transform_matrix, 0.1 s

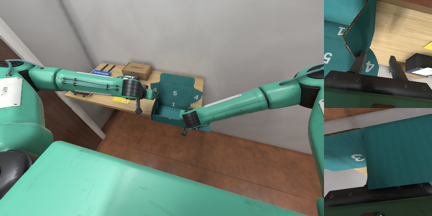R 567 -33 23, 69 1 -73, -2 100 0, 2. L 559 212 121, 63 -8 -77, 3 100 -8, 56. Base. Head 15 51. Camera 126 21 587, 61 16 -78, 26 -97 0
right matrix: -0.727 -0.016 0.687 0.567 -0.010 1.000 0.013 -0.033 -0.687 0.002 -0.727 0.023; gripper: 0.002
left matrix: -0.773 0.031 0.633 0.559 -0.028 0.996 -0.083 0.212 -0.633 -0.082 -0.770 0.121; gripper: 0.056
base: 0.000 0.000 0.000
head: 0.262 0.888

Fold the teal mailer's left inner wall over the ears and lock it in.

right matrix: -0.711 -0.020 0.703 0.569 -0.013 1.000 0.015 -0.034 -0.703 0.001 -0.711 0.015; gripper: 0.000
left matrix: -0.769 0.009 0.639 0.565 -0.019 0.999 -0.037 0.204 -0.639 -0.041 -0.768 0.123
